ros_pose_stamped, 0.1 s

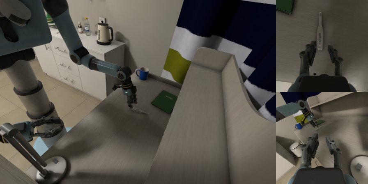R 306 -72 140, 62 78 -8, 75 -62 -24, 24. L 488 297 51, 31 4 -95, 14 -99 0, 38. Camera 719 -240 644, -28 72 -63, 89 44 12
right_pose: {position: {x: 0.3058, y: -0.0717, z: 0.1405}, orientation: {x: -0.696, y: -0.238, z: -0.569, w: 0.368}}
right_gripper: {position: 0.0241}
left_pose: {position: {x: 0.4883, y: 0.2973, z: 0.0512}, orientation: {x: -0.985, y: -0.068, z: -0.157, w: 0.011}}
left_gripper: {position: 0.0383}

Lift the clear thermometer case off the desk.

right_pose: {position: {x: 0.3107, y: -0.0677, z: 0.1432}, orientation: {x: -0.676, y: -0.221, z: -0.599, w: 0.369}}
left_pose: {position: {x: 0.4885, y: 0.2983, z: 0.0518}, orientation: {x: -0.985, y: -0.069, z: -0.159, w: 0.011}}
